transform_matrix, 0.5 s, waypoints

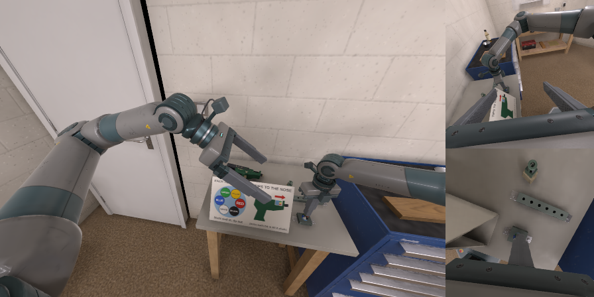R 618 -210 50, 0 0 -100, 35 -93 0, 0. L 440 13 364, 11 -79 -60, -99 -13 -2, 128. Base. Camera 139 27 634, 80 25 -55, 30 -96 0
right matrix: 0.935 0.355 0.002 0.618 0.355 -0.935 -0.001 -0.210 0.002 0.002 -1.000 0.050; gripper: 0.000
left matrix: 0.060 -0.992 0.112 0.440 -0.596 -0.125 -0.793 0.013 0.801 -0.020 -0.599 0.364; gripper: 0.128
base: 0.000 0.000 0.000

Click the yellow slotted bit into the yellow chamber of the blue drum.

right matrix: 0.935 0.355 0.000 0.617 0.355 -0.935 0.000 -0.210 0.000 0.000 -1.000 0.042
left matrix: 0.031 -0.984 -0.173 0.382 -0.270 0.158 -0.950 -0.097 0.962 0.076 -0.261 0.360
